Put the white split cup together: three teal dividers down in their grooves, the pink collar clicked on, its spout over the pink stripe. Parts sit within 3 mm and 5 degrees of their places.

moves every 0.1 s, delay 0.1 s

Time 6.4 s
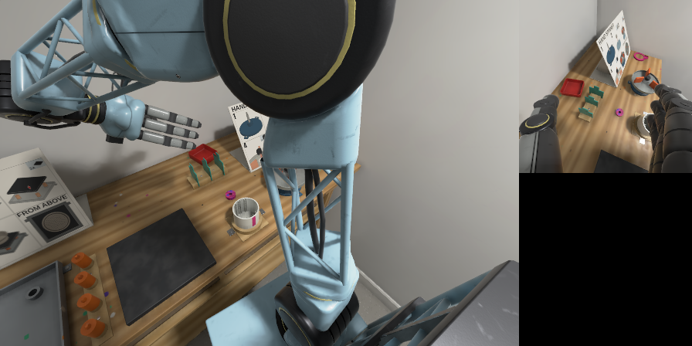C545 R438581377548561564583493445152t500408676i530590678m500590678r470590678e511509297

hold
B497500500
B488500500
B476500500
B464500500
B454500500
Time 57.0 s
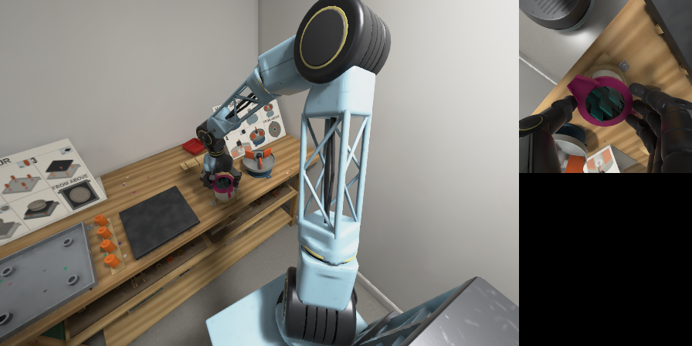C545 R463665402499600509401497516092t500441676i530547678m500557678r470550678e535523342

R500503501496500500500
R500503501496500501500
R500502500497500501500
R500503500
R500504500
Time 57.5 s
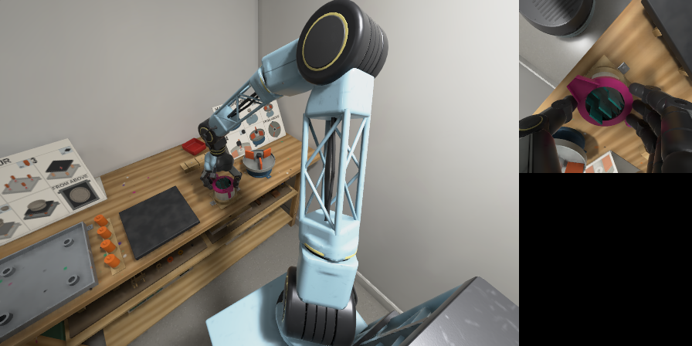C545 R463666402498600503401497516092t500441676i530547678m500557678r470550678e537525346

R500504500
R500499500
hold
hold
R500501500
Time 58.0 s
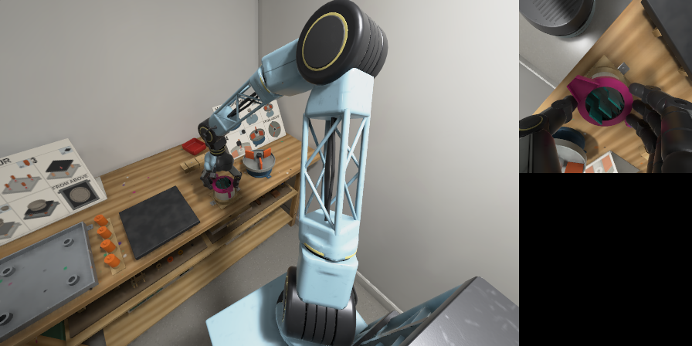C545 R463666402498600503401498516092t500441676i530547678m500557678r470550678e537526346

hold
hold
R500503500
R500505500
R500506500
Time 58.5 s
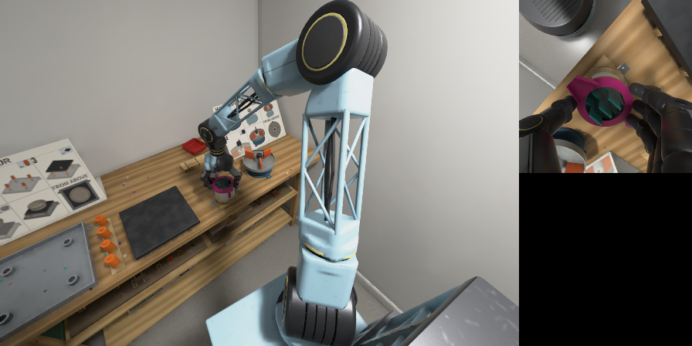C545 R463666402498600503401498516093t500441676i530547678m500557678r470550678e537526346

R500507500
R500508500
R500508500
hold
hold
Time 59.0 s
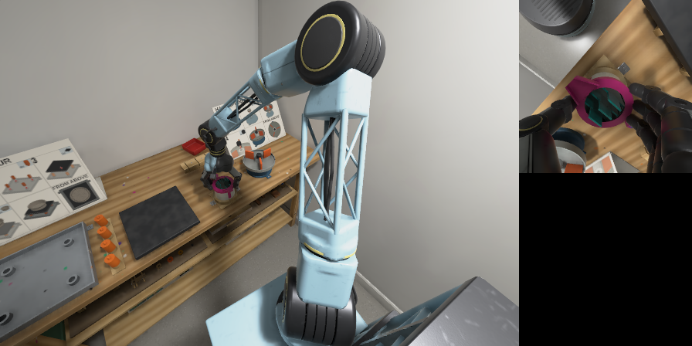C545 R462667402498600503401497516093t500440676i530547678m500557678r470550678e536526347

hold
R500509499t500513500i500497500m500489500r500494499
R500511499t500522498i500493499m500484499r500489498
R500513500t500530497i500489499m500480499r500485499
R500511500i500489499r500484499
R500511500t500531497i500488499
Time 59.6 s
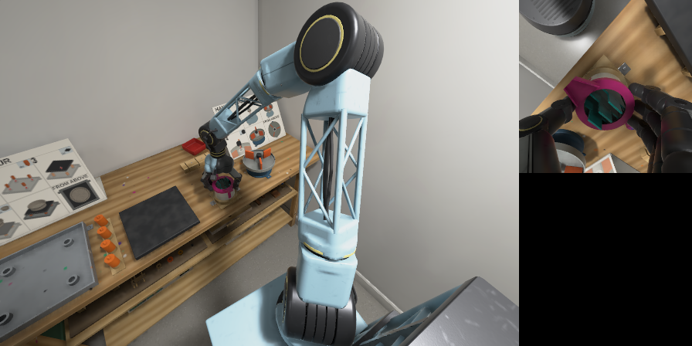C545 R462668402498600503401497516092t500441676i530546678m500556678r470550677e536527347

R500511499
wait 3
R500505499
R500501499
R500499499
R500498499
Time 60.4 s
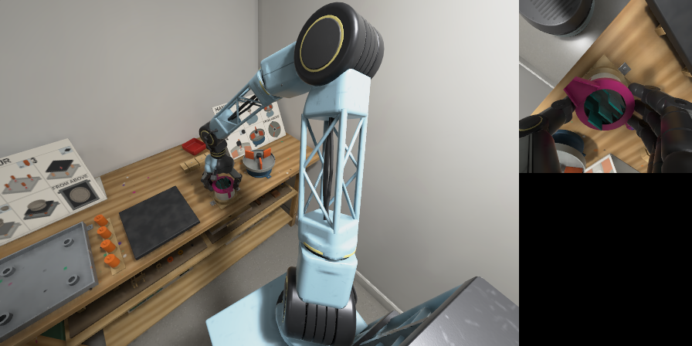C545 R463669402498600503401497516091t500441676i530545678m500556678r470549678e536526347

R500498500
hold
hold
hold
R500500499t500515500i500494500m500490500r500492500
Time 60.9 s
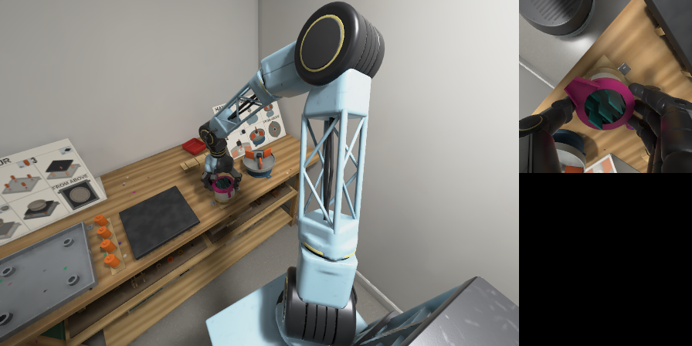C545 R463668402498600503401497516091t500441676i530546678m500556678r470550678e537526347

R500502499t500501500i500499500m500499500r500499500
Rt500499500i500501500m500501500r500501500
R500502500
R500501500t500500501i500501500m500501500r500501500
R500500500t500499500i500501500m500501500r500501500
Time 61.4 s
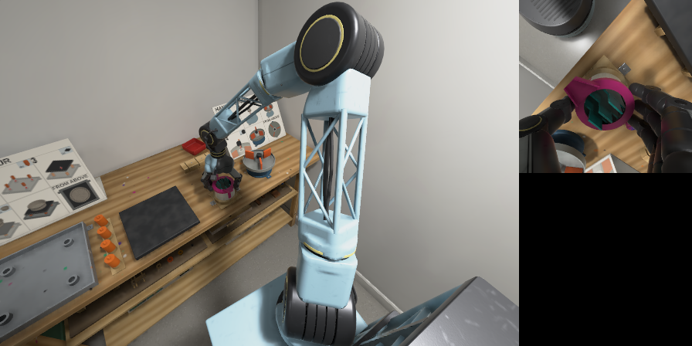C545 R463669402498600503401497516095t500439676i530547678m500558678r470551678e536526347

R500498500t500496500i500506500m500505500r500505500
R500495500t500492500i500514500m500508500r500514500
R500487500t500490500i500519500m500511500r500516500
R500477500i500516500m500509500
R501464499t500496500i500509500m500505500
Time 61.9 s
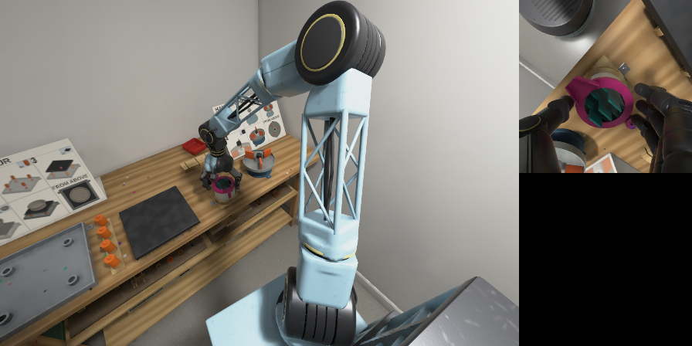C545 R463666402498600503401497516109t500432676i530559678m500565678r470563678e537526346

R502455498t500499500m500501500
R505451494t500501500m500498500
R509453490e507482464
R511461487e506484464
R511471487e503487469
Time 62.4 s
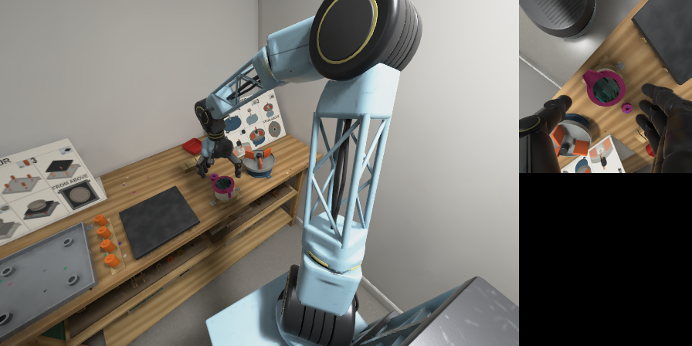C545 R464645400498600504401497516115t500430676i530568678m500569678r470568678e540517330

R506485491e500493481
R502494496e500498494
hold
hold
hold
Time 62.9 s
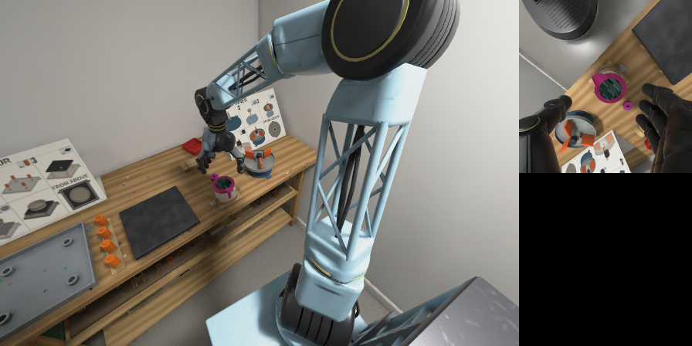C545 R467637396498600503401497516115t500430676i530568678m500568678r470568678e540514321

hold
hold
hold
hold
hold
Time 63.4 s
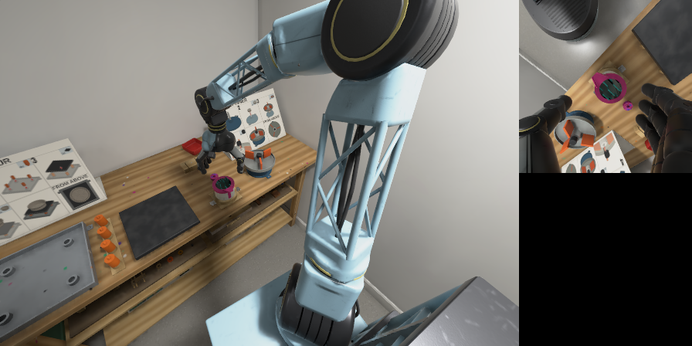C545 R467637396498600503401497516115t500430676i530568678m500568678r470568678e540514322

hold
hold
hold
hold
hold
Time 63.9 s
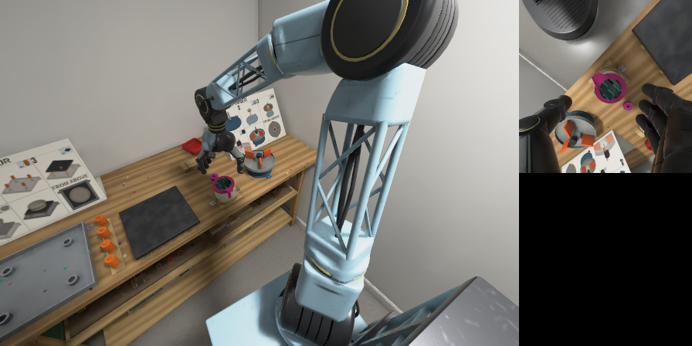C545 R467637396498600503401497516115t500430676i530568678m500568678r470568678e540514322

done
